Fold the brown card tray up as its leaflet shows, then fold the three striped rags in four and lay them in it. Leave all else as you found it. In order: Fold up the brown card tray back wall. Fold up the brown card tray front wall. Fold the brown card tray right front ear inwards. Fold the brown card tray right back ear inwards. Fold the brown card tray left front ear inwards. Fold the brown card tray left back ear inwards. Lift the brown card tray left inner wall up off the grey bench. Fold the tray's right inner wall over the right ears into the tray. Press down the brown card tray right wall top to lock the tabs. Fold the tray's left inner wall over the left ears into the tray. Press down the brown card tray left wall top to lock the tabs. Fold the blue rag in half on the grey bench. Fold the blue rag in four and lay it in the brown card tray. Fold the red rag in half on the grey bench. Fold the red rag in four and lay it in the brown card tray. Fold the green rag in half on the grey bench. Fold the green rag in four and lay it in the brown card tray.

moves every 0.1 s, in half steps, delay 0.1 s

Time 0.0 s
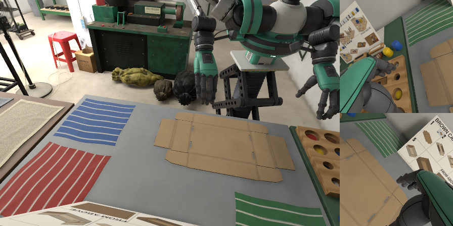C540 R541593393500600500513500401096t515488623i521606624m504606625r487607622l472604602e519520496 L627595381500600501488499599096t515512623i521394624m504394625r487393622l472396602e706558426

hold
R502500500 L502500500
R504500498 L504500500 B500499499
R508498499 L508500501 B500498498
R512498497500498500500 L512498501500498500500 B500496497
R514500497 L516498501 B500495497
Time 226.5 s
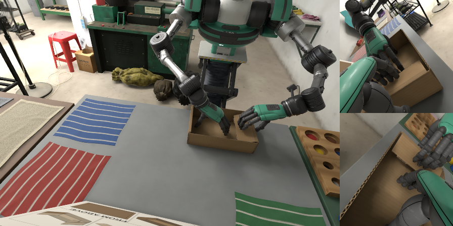C540 R553637393503600499599497485096t515488623i521606624m504607625r487607622l472603603e498584471 L588629387476597504596524485056t515488624i521418625m504417625r488418622l472416609e668582447

hold
Lm501504499
Rm500496501
Li501501500m500505499
Lm500505500
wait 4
Li499500500
hold
hold
hold
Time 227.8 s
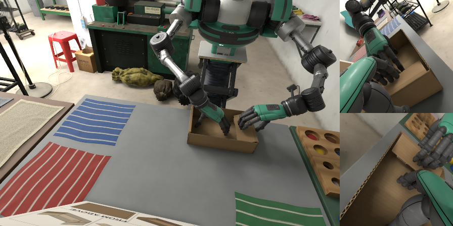C540 R553636393503600499599497485096t515488623i521606624m504607626r487607622l472603603e498584470 L588629387476597504596524485055t515488624i521418625m504418625r488418622l472416609e668582447

Rm500496502 Lm500505499
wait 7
Rm500496502
hold
Rm500496503
hold
hold
hold
hold
Rm499496501
hold
hold
hold
hold
hold
Rm500496501 Lm499504499
hold
hold
Lm500504500
hold
hold
hold
Lm501503500
Rm500496502 Lt500499500l501502500
L500506496500500496500t500495500i500505500m500501500r500505500l501506500
L500508496500500494500
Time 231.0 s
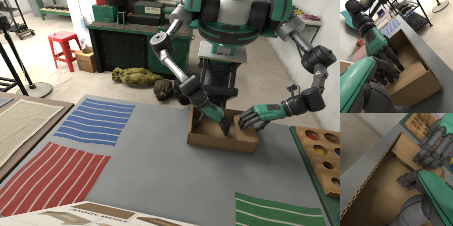C540 R553637393503600499599497485096t515488623i521606624m504606625r487607622l472603603e498584470 L588629387476597504596524485055t515488624i521418625m504418625r488418622l472417609e668582447

L502510498499500490500t500495500i500501500m500501500r500505500
L502512498499500490500t500497500i500502500m500501500r500503500
L502512498499500488500t500495500i500504500m500502500
L502512498499500488500i500504500
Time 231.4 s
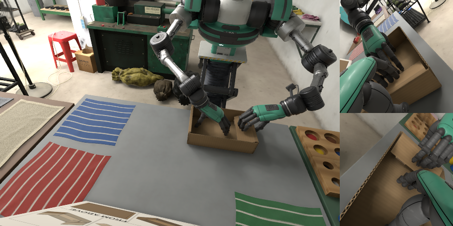C540 R553637393503600499599497485096t515488623i521606624m504606625r487607622l472603603e498584470 L589630387481598503597519485048t515483624i521420625m504419625r488423622l473422609e668581446

Lt500495500i500505500m500503500l500502500
L502508496500500496500m500503500r500501500l500503500
hold
hold
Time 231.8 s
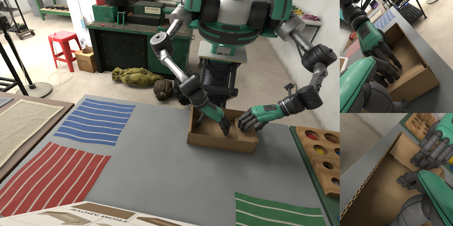C540 R553637393503600499599497485096t515488623i521606624m504607625r487607622l472603603e498584470 L589631387486599502598514485042t515478624i521422625m504421625r488424622l473423609e667580446

L502504498t500504500m500504500l500498500
Rm501495502
Li500504500m500505500
hold
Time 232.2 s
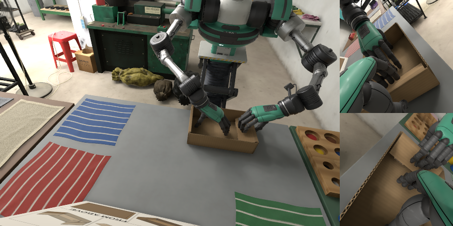C540 R553637393503600499599497485096t515488623i521606624m504607625r487607622l472603603e498584470 L589631387486599502598514485043t515481624i521423626m504422626r488424622l473423609e667580446

Lm500505499
Li501504499
Lm500505499
hold
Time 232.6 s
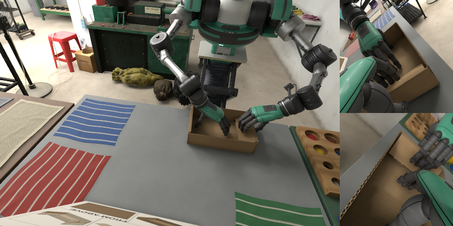C540 R553637393503600499599497485096t515488623i521606624m504607625r487607622l472603603e498584470 L589631387486599502598514485042t515481624i521424626m504424626r488425622l473423609e667581446

Li500503500
Rm500495502
Rm500495503
Lm501504499
hold
Rm499495502
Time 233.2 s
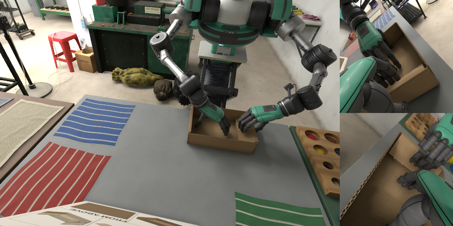C540 R553636393503600499599496485096t515488623i521606624m504606626r487607622l472603603e498584471 L589631387486599502598514485042t515481624i521425625m504425625r488425622l473423609e667581446

Li499503500m500504499
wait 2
Rm500495501
hold
Li500502499
hold
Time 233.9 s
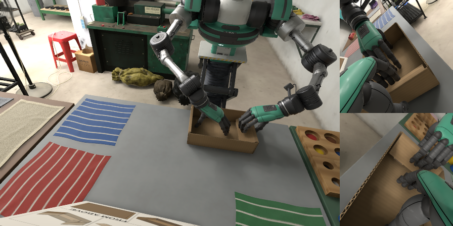C540 R553637393503600499599497485096t515488623i521606624m504606625r487607622l472603603e498584470 L589631387486599502598514485041t515481624i521425625m504425625r488425622l473423609e667581446

Rm500496501
Lt500498500i500501500m500502500r500503500l500504500
L502506496500498496500t500495500i500499500m500501500r500505500l500506500
L504510496500498494500m499500500r500505500
L502512498498500494500t500496500m500501500r500501500
L504514498499500492500i500502500m500502500r500501500
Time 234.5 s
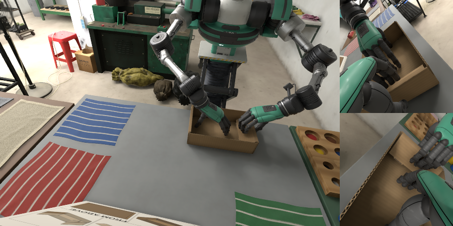C540 R553637393503600499599497485096t515488623i521606624m504606625r487607622l472603603e498584470 L589632387488599502598512486038t515477624i521424625m504425625r488428622l473428609e667580446

Rm500495502 L502514496499500492500t500495499i500504500
L502514496501500492500t500495499i500505500m500503500
L502514498500500494500t500495499m500503500l500501500
L504512498500500494500i500504500m500503500l500502500
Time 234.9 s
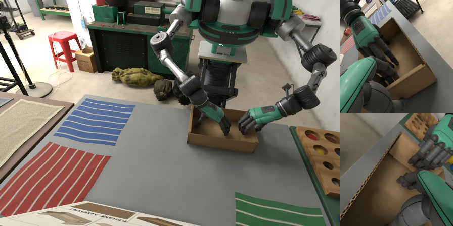C540 R553637393503600499599497485096t515488623i521606624m504606625r487607622l472603603e498584470 L590633387493600501599507485031t515473624i521427625m504426625r488428622l473428609e666580445

L502512498t500497500m500503500r500501500
L502510496500500496500t500497499i500504499m500503499l500502500
Rm500495502 L502512498500500496500t500495499i500505499m500504499r500501500l500502500
Rm500495503 L502512498498500496500t500495499i500505499m500504499r500502500
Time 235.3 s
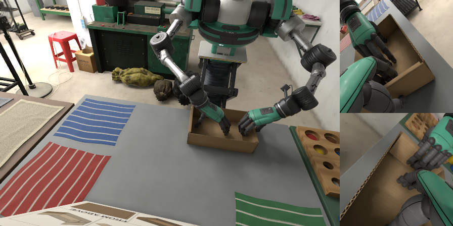C540 R553637393503600499599497485096t515488623i521606624m504606625r487607622l472603603e498584470 L590635387495600501599505485025t516469623i521429625m504428625r488429622l473431609e665580445

Rm500495503 L504514496498500496500t500495499i500506499
L506514496500500494500t500495499m500504500
L506514496r500502500
Lt500497500
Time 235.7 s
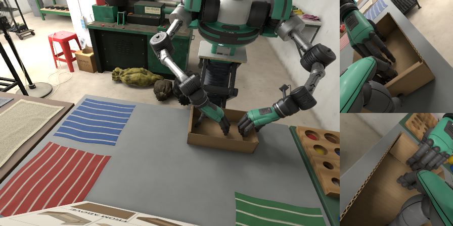C540 R553636393503600499599497485096t515488623i521606624m504607626r487607622l472603603e498584470 L590635387497600500599503485022t516467623i521430625m504429625r488430622l473432609e665580444

Lt500499500i500504500m500503500
Lt500501500i500503500m500502500
Rm501495501 Lt500502500i500502500
Lt500503501i500501500r500501500
Lt500503501m500501500
Lt500506501i500502500m500502500l500497500
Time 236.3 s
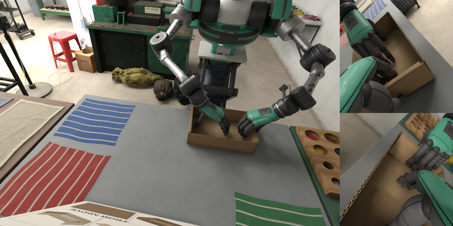C540 R553637393503600499599497485096t515488623i521606624m504607625r487607622l472603603e498584470 L590636387498600500599502485025t515470623i521429625m504429625r488430622l473432609e665580444

Li500503500
Rm501494502 Li500504500m500504500
hold
Li500505500r500502499
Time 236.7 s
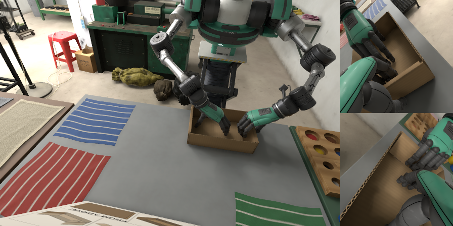C540 R553637393503600499599497485096t515488623i521606624m504607625r487607622l472603603e498584470 L590636387498600500599502485031t515475624i521429626m504429626r488430622l472429609e665580444

Li500505500m500505500
Li500506499
Li500506499m500505499
hold
Rm500494502 Li500506499m501505499
hold
Lm501505499
Rm500492502 Li500505499
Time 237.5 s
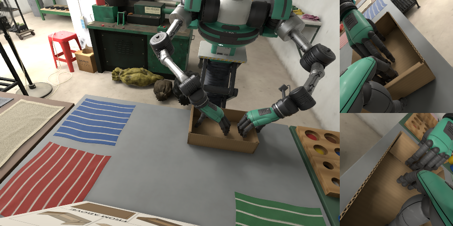C540 R553637393503600499599497485096t515488623i521606624m504609625r487607622l472603603e498584470 L590636387498600501599502485028t515475624i521432625m504431625r488431621l472429609e665580445

Rm500490502 Lm500504499r500499501
Lt500498500i500502500m499502500r500502501l500503500
Rm500488502 Lt500496500i500501500m499500500r500504500l500505500
Lt500496500i499500500r500506500
